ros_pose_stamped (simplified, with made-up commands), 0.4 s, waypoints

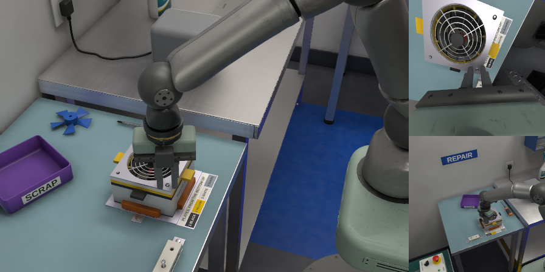R 475 275 894, 0 0 -100, -93 -37 0, 17. Base. Camera 191 894 1586, 24 -72 -65, -95 -32 0
pose: {position: {x: 0.4747, y: 0.2751, z: 0.8940}, orientation: {x: -0.827, y: 0.562, z: 0.002, w: 0.000}}
gripper: {position: 0.0166}
base: {forward: 0.0000, left: 0.0000, turn_left: 0.000}

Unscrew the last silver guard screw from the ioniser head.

pose: {position: {x: 0.4749, y: 0.2748, z: 0.8942}, orientation: {x: -0.511, y: 0.859, z: -0.002, w: -0.001}}
